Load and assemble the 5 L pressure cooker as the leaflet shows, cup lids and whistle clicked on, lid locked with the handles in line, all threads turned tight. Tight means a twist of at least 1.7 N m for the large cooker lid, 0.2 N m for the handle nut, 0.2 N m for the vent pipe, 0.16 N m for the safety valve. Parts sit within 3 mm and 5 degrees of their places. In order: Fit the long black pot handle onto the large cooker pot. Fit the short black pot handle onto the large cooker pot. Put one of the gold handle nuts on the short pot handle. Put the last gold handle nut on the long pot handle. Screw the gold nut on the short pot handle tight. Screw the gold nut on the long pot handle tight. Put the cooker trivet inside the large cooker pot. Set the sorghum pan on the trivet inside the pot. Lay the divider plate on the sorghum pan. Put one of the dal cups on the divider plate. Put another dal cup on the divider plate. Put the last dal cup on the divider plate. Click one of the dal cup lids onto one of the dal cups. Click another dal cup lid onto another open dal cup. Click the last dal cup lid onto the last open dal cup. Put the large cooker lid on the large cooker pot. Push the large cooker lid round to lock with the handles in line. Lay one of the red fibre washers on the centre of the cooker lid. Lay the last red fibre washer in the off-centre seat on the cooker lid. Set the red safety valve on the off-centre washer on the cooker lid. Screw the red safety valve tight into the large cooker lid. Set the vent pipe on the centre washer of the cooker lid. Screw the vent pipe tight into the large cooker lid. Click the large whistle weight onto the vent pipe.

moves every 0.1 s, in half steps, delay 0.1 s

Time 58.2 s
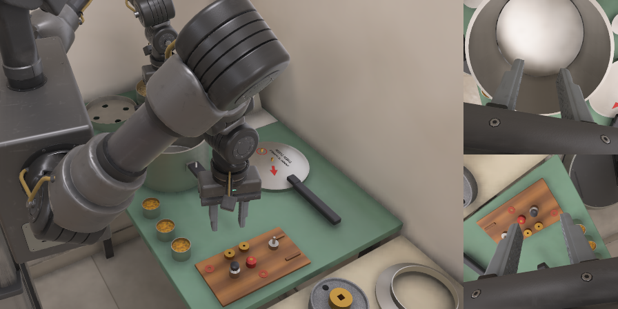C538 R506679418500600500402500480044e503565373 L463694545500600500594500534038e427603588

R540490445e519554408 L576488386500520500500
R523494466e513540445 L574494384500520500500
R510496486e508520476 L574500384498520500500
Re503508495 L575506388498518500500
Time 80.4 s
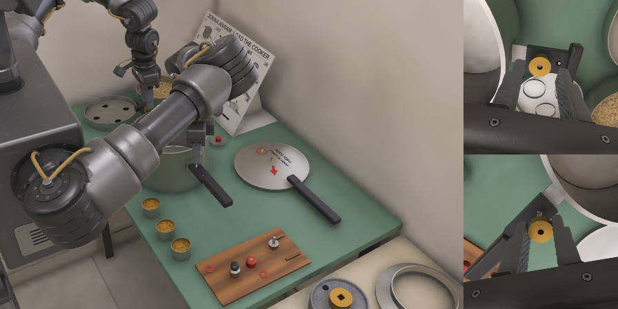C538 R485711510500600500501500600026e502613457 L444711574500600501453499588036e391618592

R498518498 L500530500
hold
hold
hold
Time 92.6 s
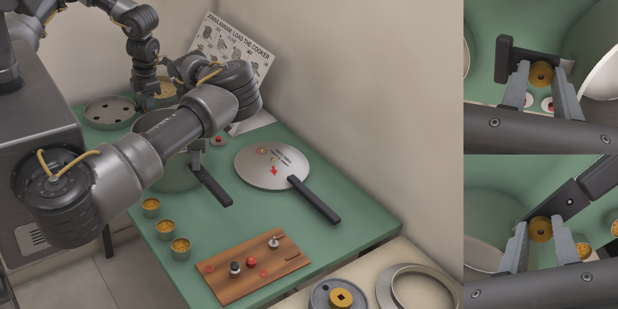C538 R484717510500600500497500400025e505625457 L444716574500600501544501410026e393620592

R500498500500614500500 L500500500500616500500
R500498500500616500500e498492500 L500500500500616500500e502506500
R500498500500616500500 L500500500500614502500
R500498498500616500500e498492500 L500500500498614502500
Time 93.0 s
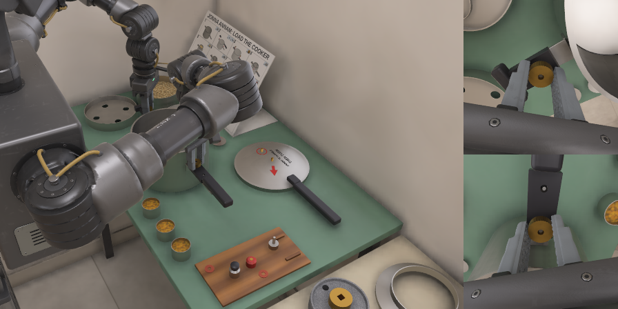C538 R484717510500600500429500430025e505625457 L444716575500600501469501405026e393619591

R500498498500616500500e502496498 L500500498498616502500
R500498498500612500500e494488503 L500500498498612500500
R500498498500592500500 L500500498500594500500
R500498498500568500510 L500500498500570500510
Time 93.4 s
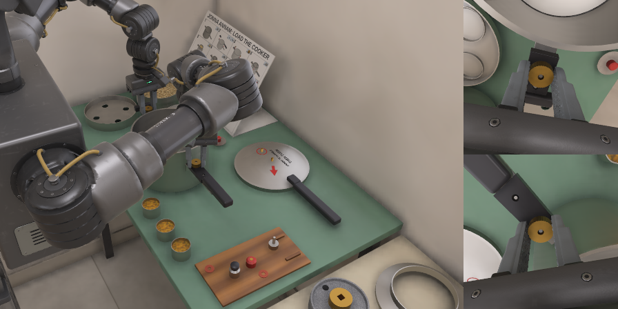C538 R484717510500600500400500500025e505624457 L444716575500600501412500453026e393619591

R500498500500540500508 L500500498500540500507
hold
hold
R500500498500496500500 L500500500500496500500
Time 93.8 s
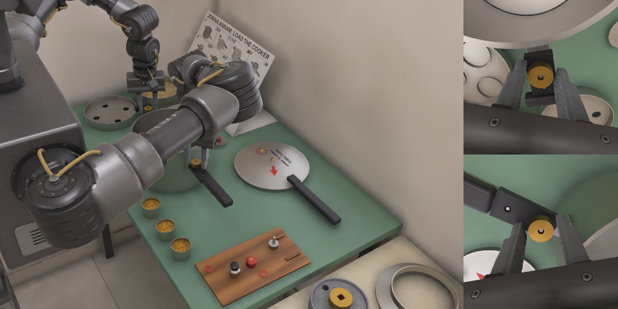C538 R484716510500600500405500531033e505626457 L444717574500600501401500483033e393618591

R500500498500478500500 L500500500500478500500
R500500500500456500500 L500498500500456500500
R500500500500424500500e489476506 L500498500500424500500
R500500500500402500500 L500500500500402500500
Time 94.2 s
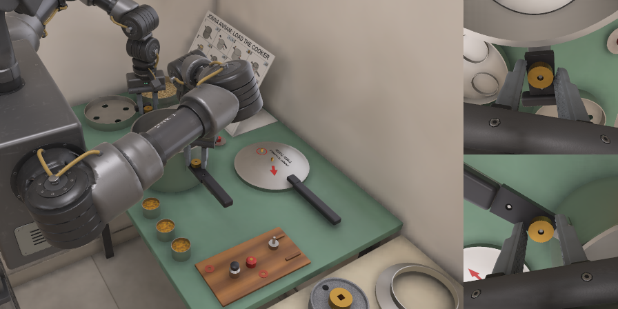C538 R484716510500600500402500518033e505625457 L444717574500600501405500470033e393619591

R500498500500390500500 L500500500500390500500
R500500498500386500500 L500500500500386500500e500504500
R500498498500384500500 L500498500502384500500
R500500498500384500500e483466505 L500500498502384500500
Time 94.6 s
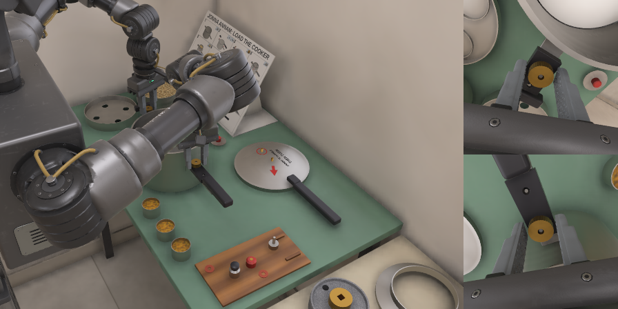C538 R484716510500600500413500451033e503619458 L444717575500600500446500416033e393620592

R500498500500386500500 L500500498500386500500
R500500500500386500500e490484504 L500500500500386498500
R500500500500384500500e500500500 L500500500500384498500
R500500500500384500500e502502500 L500500500502384500500
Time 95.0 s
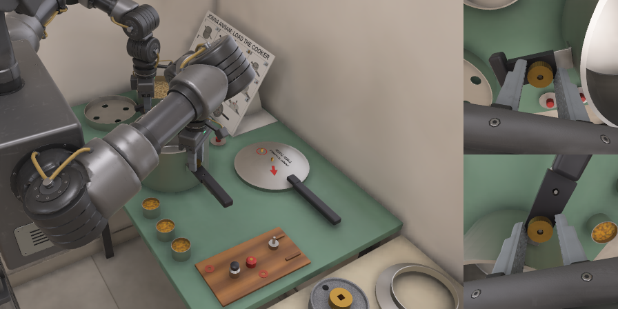C538 R484716510500600500472500404033e500614459 L444717574500600500520500402033e392622592

R502500500500384500500e502504500 L500500498500384500500
R500498500500384500500e500500500 L500498498500384500500
R500500500500384500500e502504500 L500500500500384500500
R498498500500386500500 L500498500502386500500
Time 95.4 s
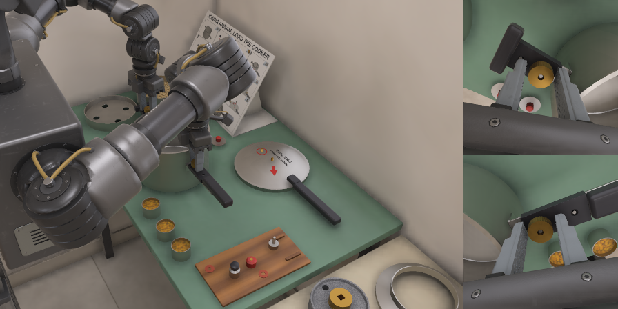C538 R484716510500600500556500417033e500615459 L444716574500600500588500453033e391624593

R500500498500386500500e498496500 L500500500502386500500
R500500498500386500500e500500500 L500500498500386500500
R502500498500386500500e502502500 L500500500500386500500
R500500500500386500500e502502500 L500498500500384500500e500498500
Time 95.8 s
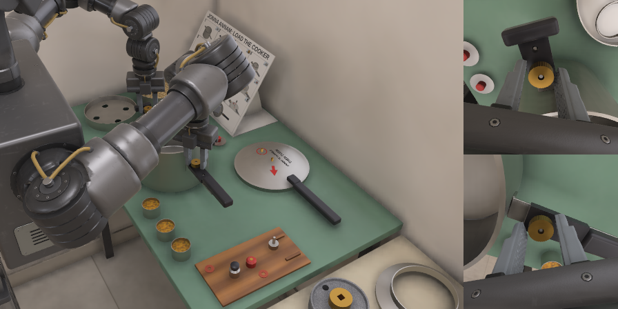C538 R484716510500600500595500470033e500614459 L444717574500600501598500518033e391625593

R500500500500384500500e500500500 L500500500500384500500e504486497
R500500500500384500500e500502500 L500500498500384500500
R500498500500386500500e502504500 L500498498500386500500
R500498500500386500500 L500498498502386500500
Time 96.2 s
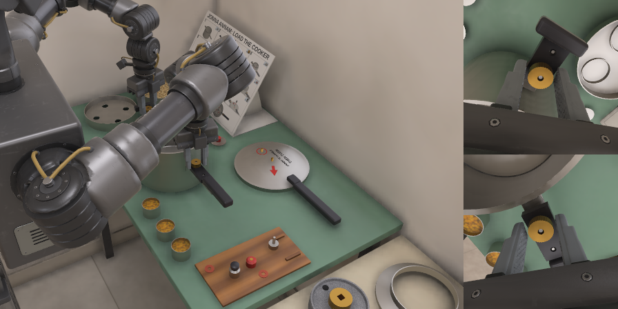C538 R484716510500600500584500554033e500614459 L444717574499600500549500587033e392624593

R500500500498386500500e502504500 L500500500502386500500
R500500500498388500500 L500502500500388500500
R500500500500406500500e504506497 L500500500500406498500e496502503
R500500498500430500500 L500500500500430498500
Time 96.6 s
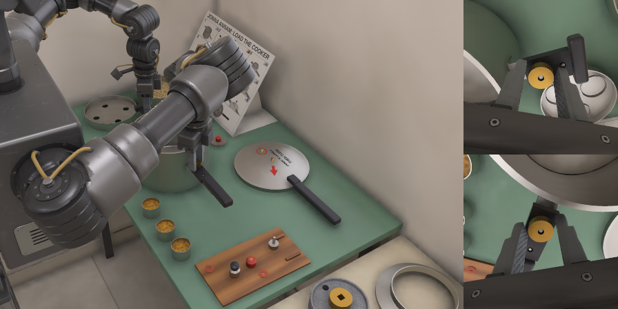C538 R484716510500600500525500597033e500614459 L444717574499600500476500597033e391626593

R500500498500462500500 L500498500500462500500
L502498500500484500500
hold
R500500500500500500487 L500500500500500500487
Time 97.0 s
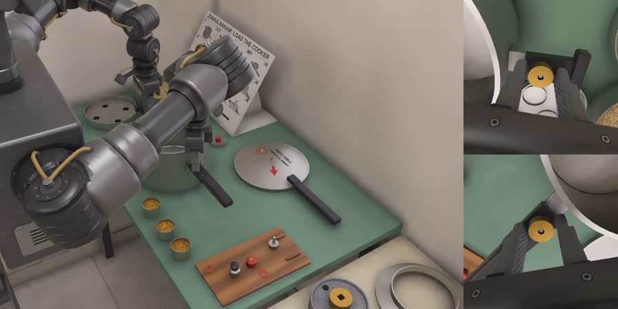C538 R484716510500600500501500600033e500614459 L444716575500600500454500589033e391626593

hold
hold
hold
hold
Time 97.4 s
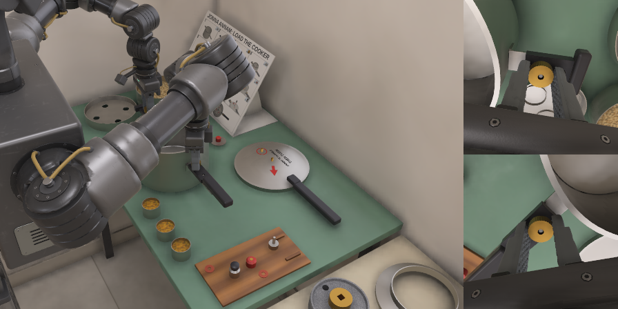C538 R484716510500600500500500600026e500614459 L444716575500600500454500589026e391626593

R500500500500500500493 L500500498500500500493
L500500498500500500504
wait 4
R500500500500522500500 L500500498500522500500
R500500500500546500500 L500500498500548500500
R500500500500578500500 L500500498500578500500
R500500500500600500500 L498500498500600500500e502492498
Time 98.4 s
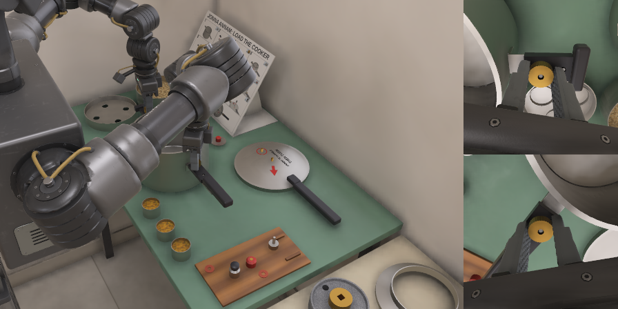C538 R484716510500600500527500596026e501616459 L444716575500600500479500598026e391626593

R500500500500612500500 L498500500500612500500
R500500498500614500500 L498500500500616502500
R500500498502614500500 L498500500500616502500
R500500498502616500500 L498500500500616502500e508488497
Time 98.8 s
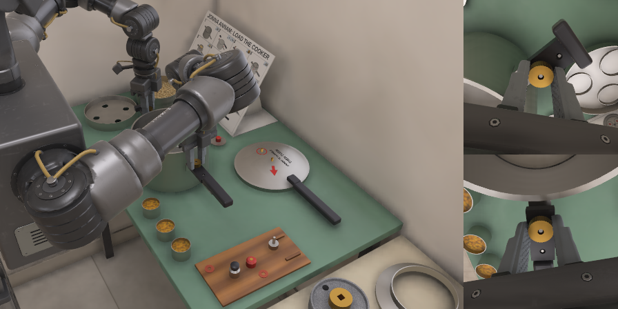C538 R484716510500600499581500559026e503621458 L444716575500600500544500590026e391625593

R500500498500614500500e508516497 L498500500500614500500
R500500498500616500500 L500500500500614500500
R500500498500616500500e500498500 L498500500500614500500
R500500498500614500500 L498500500500614502500
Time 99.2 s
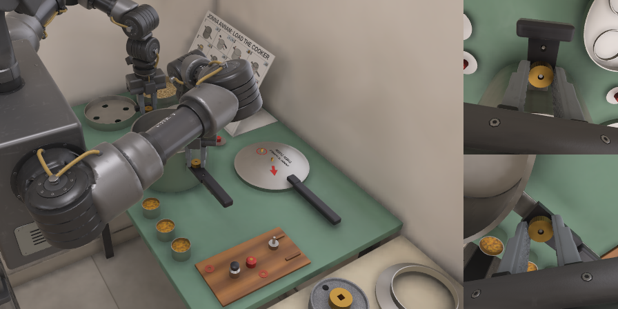C538 R484716510500600500597500476026e505625457 L444717574500600500597500525026e392622592

R500500498500616500500e498492500 L500500500500616502500
R500500498500614500500 L500500500500614502500
R500500498500616500500e498496500 L500500500500616500500e504490497
R500500498500614500500 L500500500500616500500
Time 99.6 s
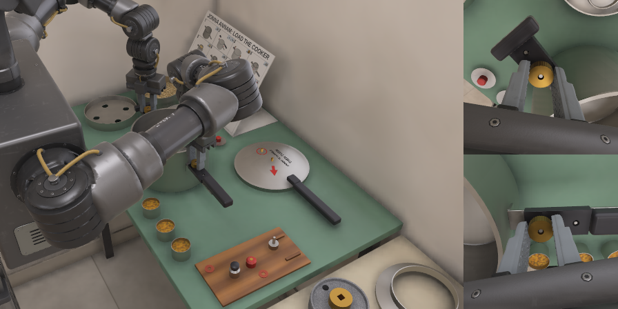C538 R484716510500600500561500421026e505625457 L444717574500600500591500459026e392622592

R500500500500614500500e498492500 L500500500500616500500
R500500500500614500500e496496503 L500500500500614500500
R500500500500616500500e498492500 L500500500500616502500
R500500500500616500500e500500500 L500500500500614502500
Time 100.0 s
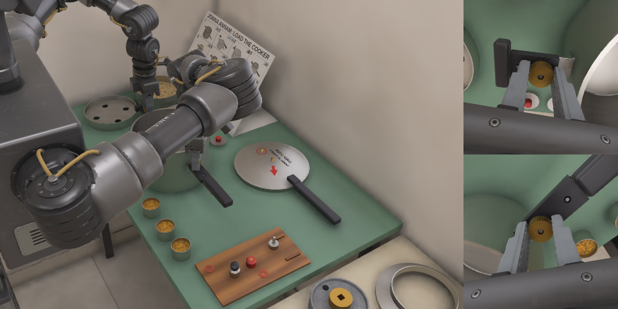C538 R484716510500600500488500401026e505624458 L444717575500600500536500407026e393620592

R500500500500614500500e500500500 L500500500500614502500e498506502
R500500500500616500500e504504497 L500500500500616500500
R500500500500616500500e500500500 L500500500500616500500
R500500500500616500500e500502500 L500500500498616500500
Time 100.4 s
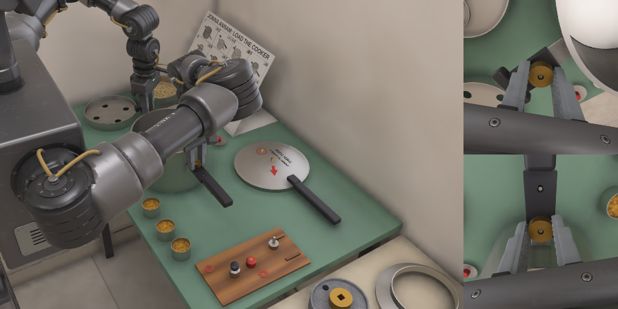C538 R484717510500600500422500438026e505625457 L444717575500600501460501408025e393620592

R500500500500614500500e500500500 L500500498498614502500
R500500500500610500500 L500500498500610502500
R500500500500592500500e502506500 L500500498500594500500
R500500500500570500510e496494503 L500500498498570500510e494514503
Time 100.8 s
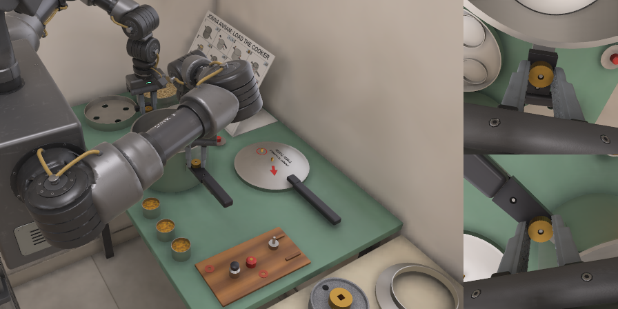C538 R484717510500600500401500514026e506626457 L444717575500600501406500466025e393618591

R500500500500540500507 L500500498498540500507
hold
hold
R502500498500496500500 L500500500500496500500
